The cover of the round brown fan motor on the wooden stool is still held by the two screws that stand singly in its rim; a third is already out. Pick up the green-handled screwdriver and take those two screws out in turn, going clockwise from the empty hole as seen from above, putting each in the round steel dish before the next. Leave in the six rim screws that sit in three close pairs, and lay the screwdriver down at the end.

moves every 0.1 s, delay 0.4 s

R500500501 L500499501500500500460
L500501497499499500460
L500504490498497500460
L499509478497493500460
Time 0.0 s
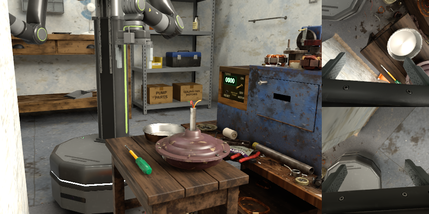C512 R329515532500600500407500537110e351486597 L474520513500600500593500462110e509478576

R499500501 L500515465496489500460
L501519454494486500500
L501520448493484501500
L502520446493483501500
L503520445493483500500
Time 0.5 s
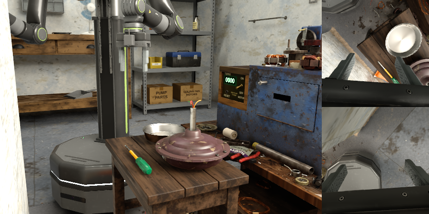C512 R329515532500600500407500537110e352486597 L475523505500600497595499470070e509479572

L504519444493484500500
L505518444492483501500
L508516444492483500500
L510513444492484499500
L513508447493485499500
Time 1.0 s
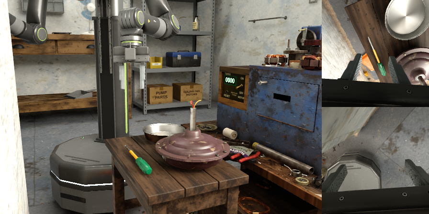C512 R329515532500600500407500537110e351486597 L476535476502599486600498500051e504480554

L516504451493486499500
L514501462494489499500
L510499476496493499500
L506498488498496499500
hold
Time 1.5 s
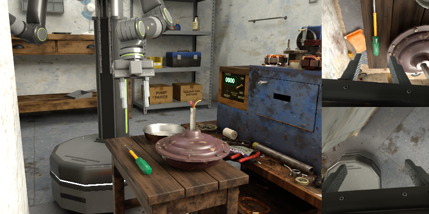C512 R329515532500600500407500537110e352486597 L482542445508596475595500530051e495476532

hold
hold
hold
hold
L499498502
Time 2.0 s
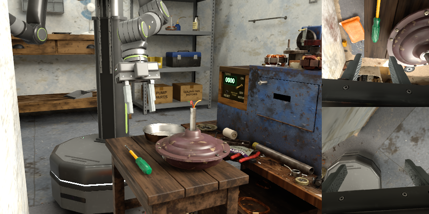C512 R329515532500600500407500537110e352486597 L486543435512595472592500539051e492472521

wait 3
R500502501 L499501501
R500508501e500508497 L499507501e497507497
R500516501e499517497 L500514501e498516497
R499522501e500521497 L500521502e498520497
R499525501e501520498 L500524501e496519496
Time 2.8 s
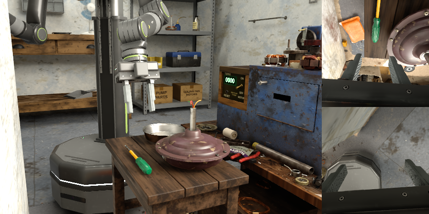C512 R329515532500600500407500537110e352486597 L486542436512595472592500539051e492472522

R500525502e501520499 L499523501e495519496
R500521501e500520497 L500519501e497519496
R500519501e500520497 L500518501e498519497
R499519501e499520497 L500518501e498519497
R499520501e500520497 L500519501e497519497
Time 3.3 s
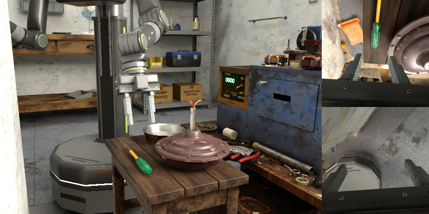C512 R329525532500600500407500537110e352495597 L486552436512595472592500539051e492481522

R500519500e500520496 L500518501e498519497
R500515500e499520495 L500514501e500519498
R500507501e498513496 L500507501e500513498
hold
L499498501
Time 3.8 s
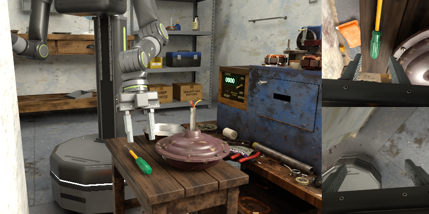C512 R329537532500600500407500537110e352506597 L486564436512595472592500539051e491492521

hold
hold
L500505500
L501511498
L501516496
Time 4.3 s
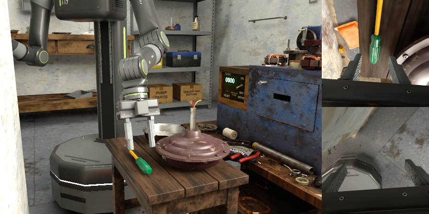C512 R329541532500600500407500537110e352512597 L486568436512595472592500539051e492498522

L502518495
L502516495
L501512497
L501508501500501500500
hold
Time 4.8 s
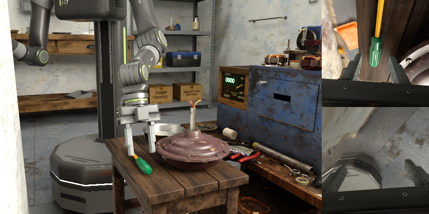C512 R329541532500600500407500537110e352512597 L486573434512595472592500539051e490497519

hold
R499500501 L501499502
L501501502
L501503502
L501505502
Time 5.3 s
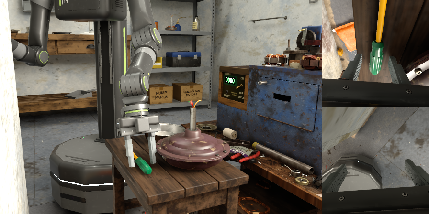C512 R329541532500600500407500537110e352512597 L486578432512595471592500538050e486495515

L501505502
L500505502
L500505502
L500498502
hold
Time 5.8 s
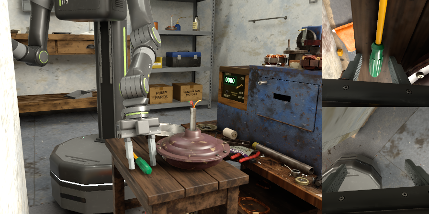C512 R329541532500600500407500537110e351512597 L486580432512595471592500539050e485494514

hold
hold
hold
hold
L501498502499500500460
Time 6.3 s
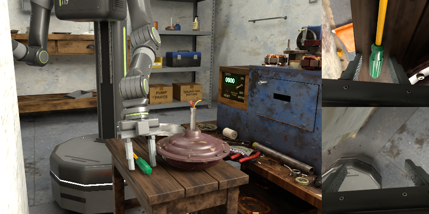C512 R329541532500600500407500537110e352512597 L486580432512595472592500539050e484494513

L501498502499500500460
L501499502500500500460
L499498501500500500460
L498498501500500500471
hold
hold
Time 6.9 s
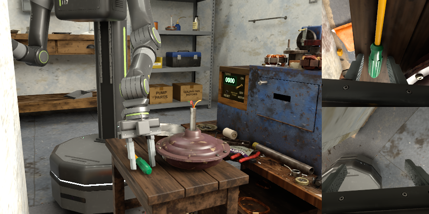C512 R329541532500600500407500537110e351512597 L487580432512595471592500539037e485494514

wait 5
L500490502
L499482503500502500500
L494474510501511499500
L486471518502523499500
L480478528503536498500
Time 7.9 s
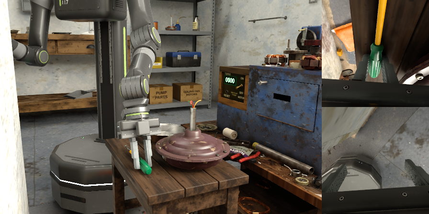C512 R329541532500600500407500537110e351512597 L487580432512595471592500539023e485494514

L475488536504546497500
L475493540504550498500
L476494541504551498500
L479495542504551498500
L481496543504550499500
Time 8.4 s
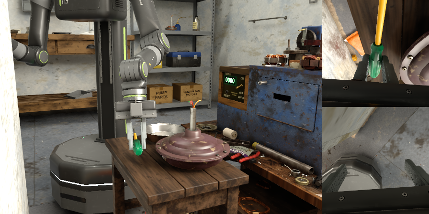C512 R329541532500600500407500537110e351512597 L483569438506596471599498515023e494500526

L483498543503551500500
L485499542503551501500
L487500542503551501500
L490501541503551501500
L494503539503550502500
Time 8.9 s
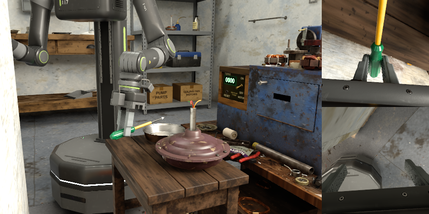C512 R329541532500600500407500537110e351512597 L469566462486598484563496422023e499504540

L498504536503550503500
L503505533503550504500
L507508530503549505500
L509514524502542504500
L508520517502532503500
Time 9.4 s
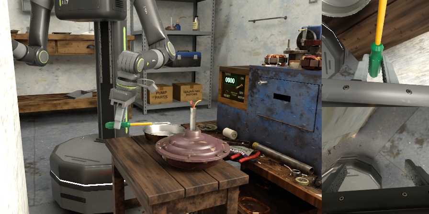C512 R329541532500600500407500537110e351512597 L463566484479598508471501404023e499506549

L505521509501518502500
L502519503
L500514501
L500508501
hold
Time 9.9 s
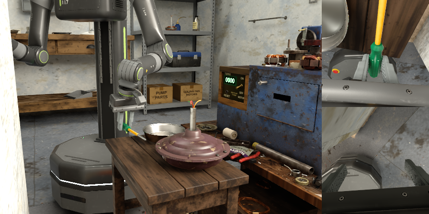C512 R329541532500600500407500537110e351512597 L466573498487595528410500456023e496508552

hold
L499499500
hold
L500499500500501500521
L500499501
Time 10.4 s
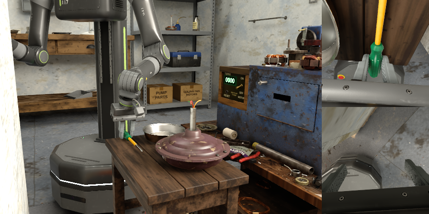C512 R329541532500600500407500537110e351512597 L467580499487595528408499461023e494509552

hold
hold
hold
hold
hold
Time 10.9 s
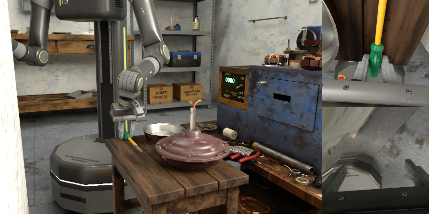C512 R329541532500600500407500537110e351512597 L467580499488595529408500462023e494509551

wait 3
L500500500
L500501500
L500500500
hold
hold
L500499500496500498500
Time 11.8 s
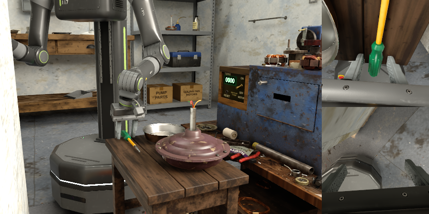C512 R329541532500600500407500537110e351512597 L467580499488595529408500461044e494509551

L501499499491500496500
L501499499485501494500
L500499498479501491500
L501498496474501489500
L502497495472501489500
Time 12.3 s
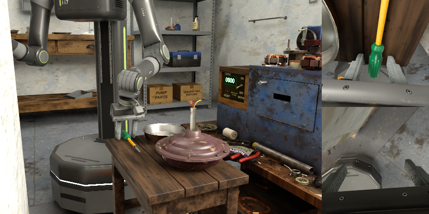C512 R329541532500600500407500537110e351512597 L467580498490596525408500462044e494509552

L502497494471501489500
L502496494471500488500
L503496494471500488500
L503497494471500488500
L502497496473500489500
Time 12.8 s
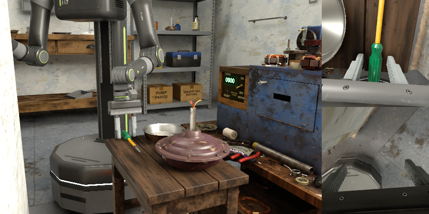C512 R329541532500600500407500537110e351512597 L468579496507598481407500463044e489511572

L501498497475500491500
L500499498477500492500
L500499498480501492500
L500499499481501492500
L500499498481500492500
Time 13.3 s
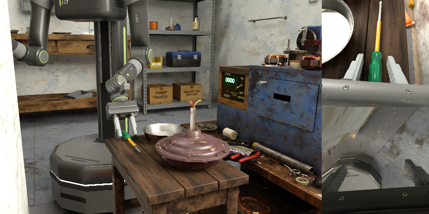C512 R329541532500600500407500537110e351512597 L470578493526572436407501463044e476510592

L500499498479500492500
L501499498478500492500
L500499497478500492500
L500501495479501493500
L501501495484501495500
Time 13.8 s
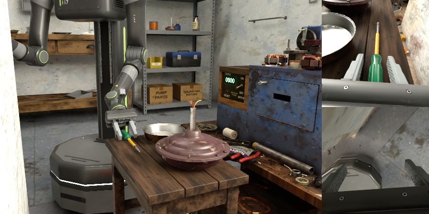C512 R329541532500600500407500537110e351512597 L470578491535539415407501463044e470510593

L502500494491500497500
L502500496496500498500
hold
hold
L500500501501499500460
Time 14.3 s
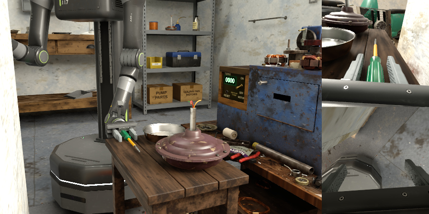C512 R329541532500600500407500537110e351512597 L471578489536502407407500464044e467513574

L500500501500499500460
L500499501500500500460
hold
hold
L500499501500500500463
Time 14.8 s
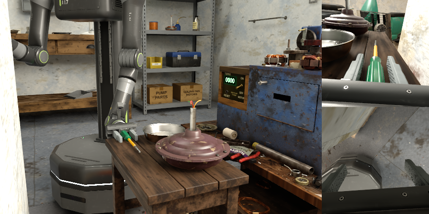C512 R329541532500600500407500537110e352512597 L471578488537500407407500463044e466513570

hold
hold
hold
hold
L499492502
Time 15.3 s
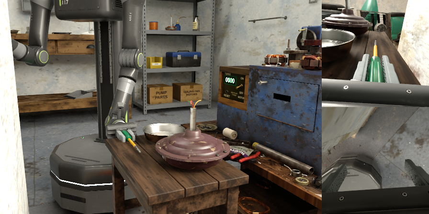C512 R329541532500600500407500537110e352512597 L471578488536500407407500464024e466513570

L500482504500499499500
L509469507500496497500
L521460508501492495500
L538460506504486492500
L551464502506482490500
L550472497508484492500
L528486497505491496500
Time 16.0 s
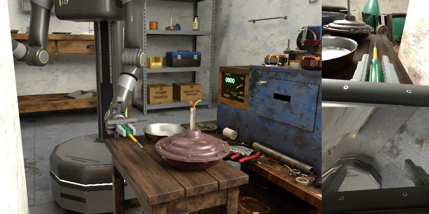C512 R329541532500600500407500537110e351512597 L473571490539500408408502461024e468513581

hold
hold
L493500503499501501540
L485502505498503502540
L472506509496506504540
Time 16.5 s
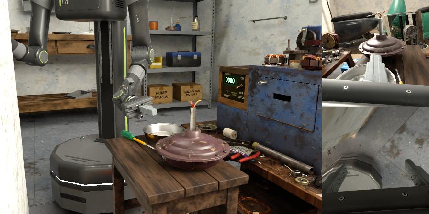C512 R329541532500600500407500537110e351512597 L494555490560504420421518441000e478510591

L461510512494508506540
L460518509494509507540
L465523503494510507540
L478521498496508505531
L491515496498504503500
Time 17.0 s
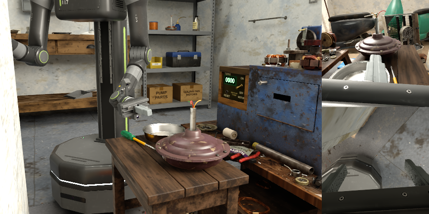C512 R329541532500600500407500537110e351512597 L487556492557503418418514444000e473510593

L498508497499502502500
L500502499
hold
hold
L500505499500501499500
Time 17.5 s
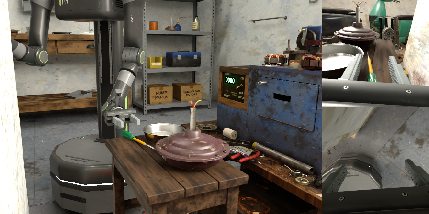C512 R329541532500600500407500537110e352512597 L472567493545500410410501455050e467511587

L501511497500503499500
L501517496500503500500
L501521497500502500500
L500518498500502500500
L500512499
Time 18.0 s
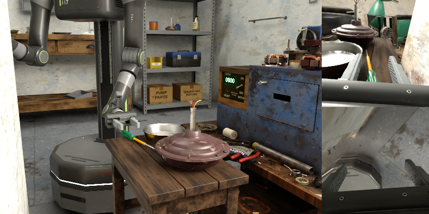C512 R329541532500600500407500537110e352512597 L472569492543500410410500457050e467512585

L501507498
L502503496
L502501496
L502501497
hold
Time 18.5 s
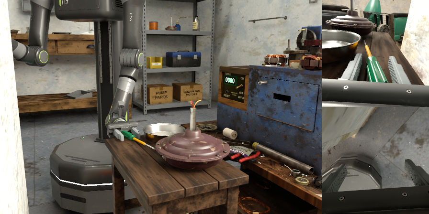C512 R329541532500600500407500537110e351512597 L473578491539500408408500461050e466513573

hold
hold
L501500498500500500460
L501499498500500500460
L501499498500500500460
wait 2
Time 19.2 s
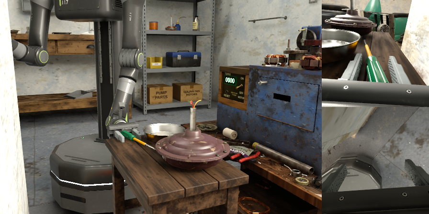C512 R329541532500600500407500537110e352512597 L473578489539500408408500461050e466513570

L500499500500500500460
L499499501500500500473
hold
hold
hold
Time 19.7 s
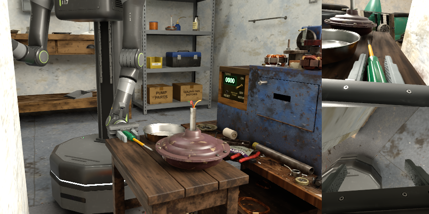C512 R329541532500600500407500537110e352512596 L474578488539500408408500461028e467513570

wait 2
L499493502
L499484503
L500473502501498500500
L501464500503496500500
L505458493506494500500
L511454483510491500500
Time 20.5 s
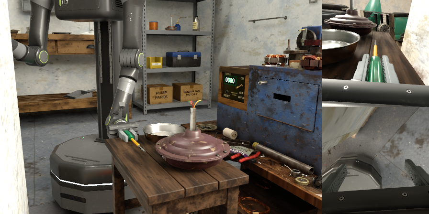C512 R329541532500600500407500537110e351512597 L473578489539501408408500461024e467513572

L515453477514491502500
L516456478516493503500
L516461481518496504500
L515466483519500506500
L514471485521503507500
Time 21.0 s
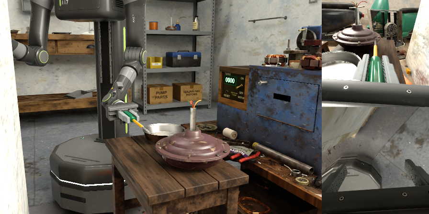C512 R329541532500600500407500537110e351512597 L476558485549510413413504452024e469511590

L513474486523505507500
L512475486526508508500
L511477488528511509500
L511479489529512509500
L513481490530513509500
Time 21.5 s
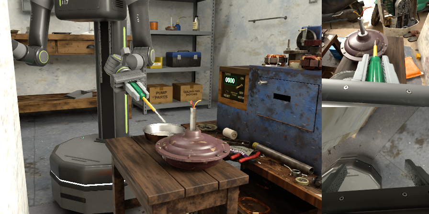C512 R329541532500600500407500537110e351512597 L485538475550544425414513451024e481511585

L516484491530513509500
L519490491530513509500
L523496491529513510500
L524501491525511511500
L521508492520508509500
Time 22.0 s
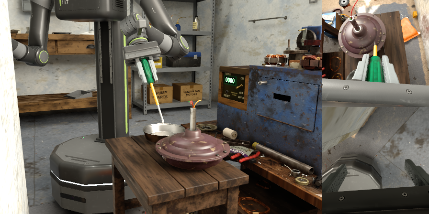C512 R329541532500600500407500537110e351512597 L492526467526583451404518479024e517498553

L514513496513506506500
L505514499506503502500
L501509501
L500503501
hold
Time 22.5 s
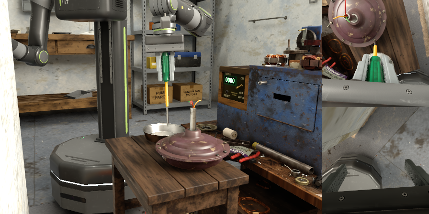C512 R329541532500600500407500537110e351512597 L503526462503600495400503507024e532476532

hold
hold
L499502501
L499505500
L499506500
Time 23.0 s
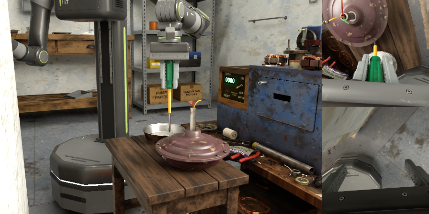C512 R329541532500600500407500537110e351512597 L505530462501600500401501510024e530478531

L499505500
L499504501
L500503501
L500503501
L500504501
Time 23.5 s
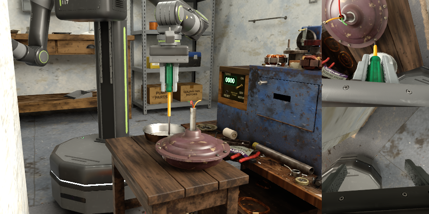C512 R329541532500600500407500537110e351512597 L505533462501600500400501510024e529480531

L500505502
hold
hold
hold
L500505501500494501500
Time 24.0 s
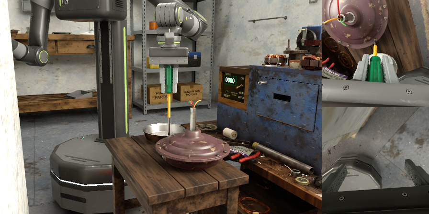C512 R329541532500600500407500537110e351512597 L504533461501600500401501510024e528481531

L500505501500485501500
L500506502499479500500
L500506502499477500500
L500505503500476501500
L500505503500475501500
L499505503501476501500
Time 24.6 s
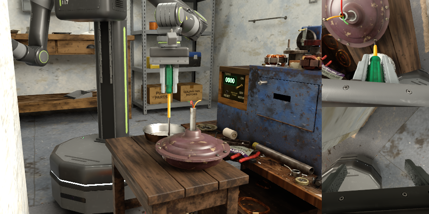C512 R329541532500600500407500537110e351512597 L505533461501600500400501500024e528480531

L499505502501476501500
L499506502501476501500
L499506503500476501500
L500506504501474500500
L501506504502474500500
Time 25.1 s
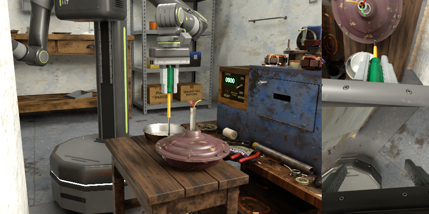C512 R329541532500600500407500537110e351512597 L505534461501600499409501459021e528481531

L502506504502474500500
L502506504502474500500
L501506504502480499500
L501506504502491499500
hold
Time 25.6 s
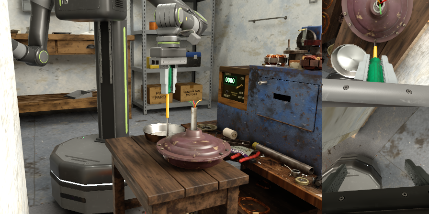C512 R329541532500600500407500537110e351512597 L504534461500600498434498425021e528481531

hold
hold
L502507504
L502508504
L503508505
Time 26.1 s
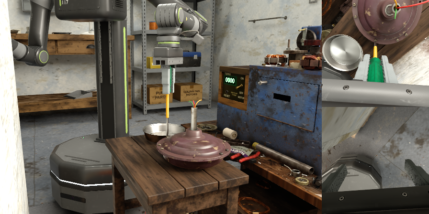C512 R329541532500600500407500537110e351512597 L504534461500600498456498410021e528481531

L504508506
L505508507
L505508507503494499500
L504508506503485498500
L504507506504479498500
L504508506504477498500
L504508506504476498500
L504508506503476498500
